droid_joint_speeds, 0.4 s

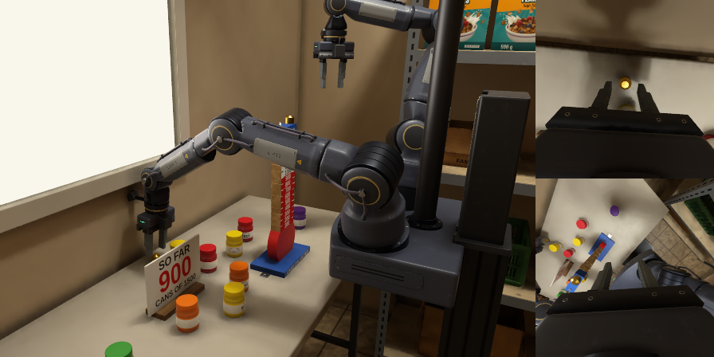R joints -26 -7 3 95 -18 101 72, 302 -198 511, 0 0 -100, -72 -70 0, 46. L joints -1 80 -10 42 -13 53 7, 684 188 43, 10 0 -99, 1 -100 0, 46. Torso joints 577. Base. Camera -143 1066 626, 44 -85 -30, -89 -47 1

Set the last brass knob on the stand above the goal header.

[0.00, 0.00, 0.00, 0.00, 0.00, 0.00, 0.00, 0.58, 0.04, 0.13, 0.00, -0.13, 0.00, -0.02, -0.01, 0.58, 0.000, 0.000, 0.000, 0.000]
